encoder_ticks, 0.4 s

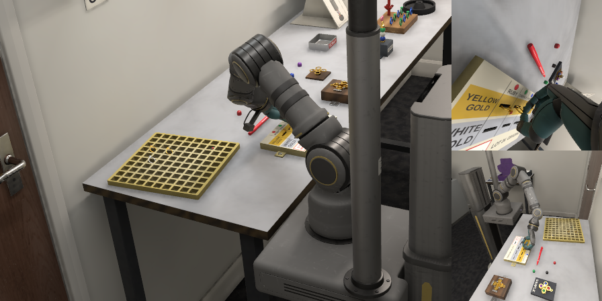R joints 10 43 -32 96 -44 38 25, 355 -383 884, -72 -39 -58, 64 -70 -32, 0, tips 14 31 91, 16 44 92, 5 37 60. Torso joints 527. Base. Camera -466 1201 1844, 48 -72 -50, -86 -49 -11
2157,2538,1689,3143,1544,2479,2327,0,14,31,91,16,44,92,5,37,60,527,0,0,2048

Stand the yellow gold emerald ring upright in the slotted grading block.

2156,2547,1688,3144,1542,2472,2336,0,14,32,90,16,43,91,5,37,60,527,0,0,2048
